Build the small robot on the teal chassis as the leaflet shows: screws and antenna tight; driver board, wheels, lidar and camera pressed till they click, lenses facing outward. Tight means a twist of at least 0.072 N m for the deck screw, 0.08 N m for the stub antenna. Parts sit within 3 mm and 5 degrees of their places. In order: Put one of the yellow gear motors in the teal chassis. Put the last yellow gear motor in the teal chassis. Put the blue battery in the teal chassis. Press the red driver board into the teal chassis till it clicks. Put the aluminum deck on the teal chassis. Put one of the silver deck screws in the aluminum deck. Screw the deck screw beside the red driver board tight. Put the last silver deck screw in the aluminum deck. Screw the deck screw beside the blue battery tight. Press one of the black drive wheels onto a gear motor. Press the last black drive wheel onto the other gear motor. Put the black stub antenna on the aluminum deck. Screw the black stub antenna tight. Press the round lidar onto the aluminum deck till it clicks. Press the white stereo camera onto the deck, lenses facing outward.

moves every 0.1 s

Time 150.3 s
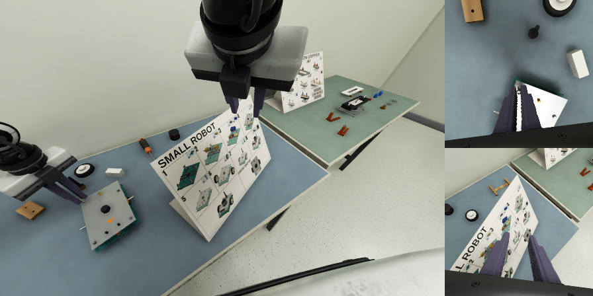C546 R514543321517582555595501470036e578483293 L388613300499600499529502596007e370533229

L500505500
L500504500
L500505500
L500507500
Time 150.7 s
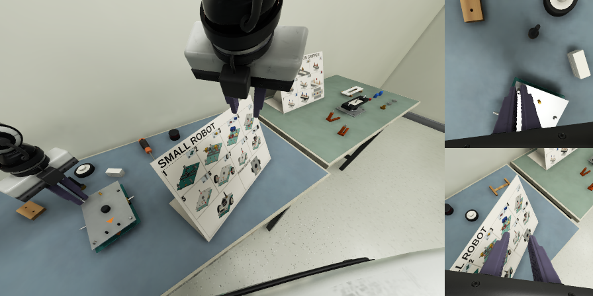C546 R514543321517582555595501470036e577483293 L388614300499600499529501596007e370534229

L500501500
hold
hold
hold
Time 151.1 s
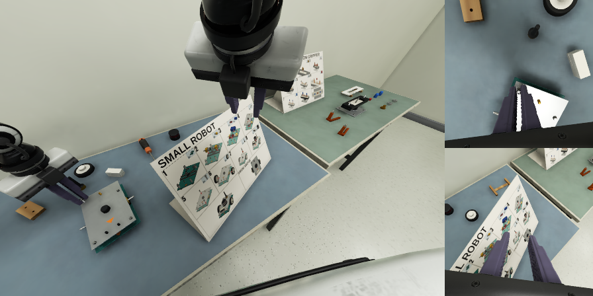C546 R514543321517582555595500470036e578483293 L388614300499600499529502596008e370534229

hold
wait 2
L500500500501500500500
L500500500502500500500
L500501500
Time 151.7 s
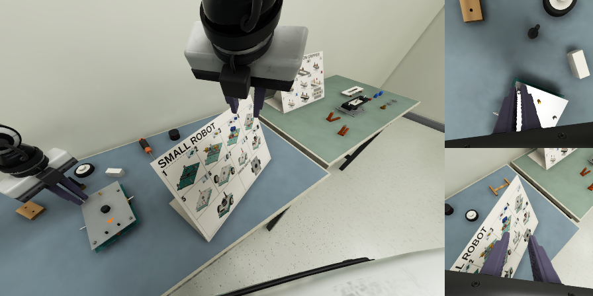C546 R514543321517582555595501470036e578483293 L388614300499600500529500596008e370534228

hold
L500502500
L500503500
L500505500
L500508500
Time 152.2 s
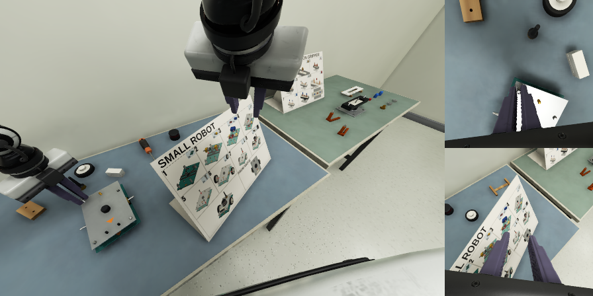C546 R514543321517582555595501470036e577483293 L388614300499600501529500596008e369534228

L500510500500500500500
L499501500
hold
hold
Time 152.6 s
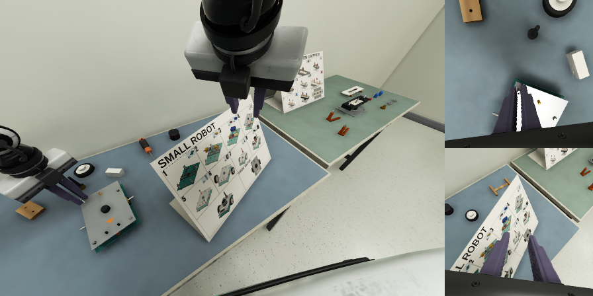C546 R514543321517582555595500470036e578483293 L388614300499600501529500596007e370534228

hold
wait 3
L500500499
L500499499
L500499500503500501500
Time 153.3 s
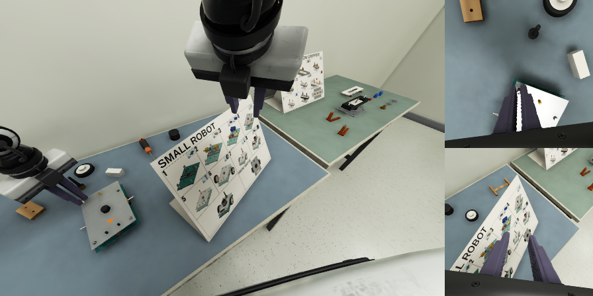C546 R514543321517582555595501470036e578483293 L388614300499600501529500596007e370534228

L500500501505500501500
L500501501504500500500
L500502500
L501503500
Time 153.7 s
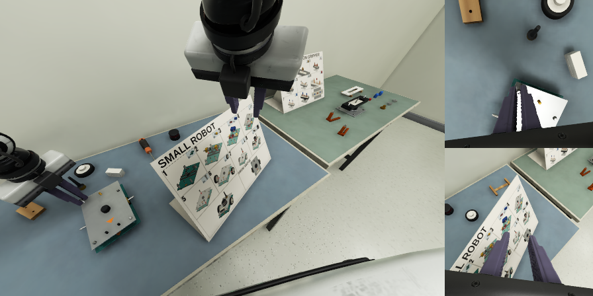C546 R514543321517582555595501470036e578483293 L388614300498600506529495596007e369534225

L501504501
L500504501
L500505501
L500505500
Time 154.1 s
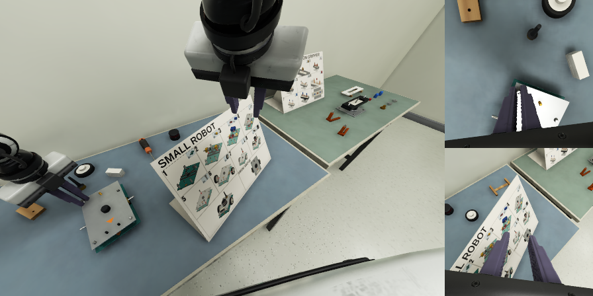C546 R514543321517582555595501470036e578483293 L388616300498600505529495596007e369535225

L500504500
L501503500
L500502500
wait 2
L500502500500518500500
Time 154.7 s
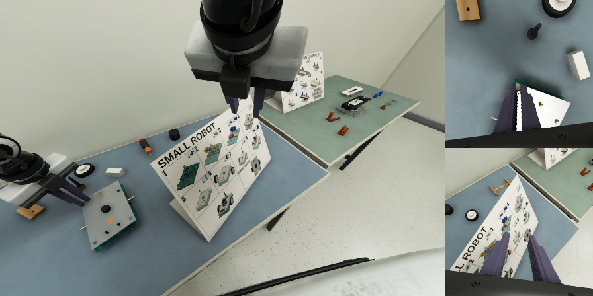C546 R514543321517582555595501470036e577483293 L388616300498600506529495596007e369535225

L500502500500538500500
L500502500500549500500
L500502500500554500500
L501502500501557500500e499499501
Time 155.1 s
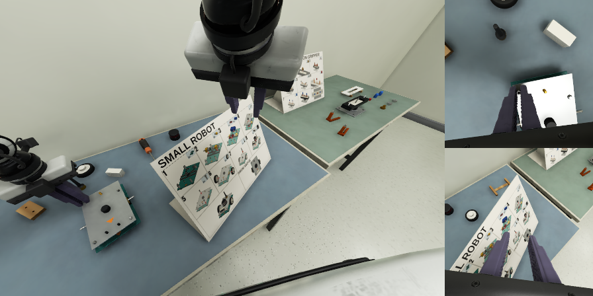C546 R514543321517582555595501470036e577483293 L388616300502600505583496556007e369536225

L501502500501558500500
L501502500500557500500
L501502500500557500500
L501502500500557499500e501499507
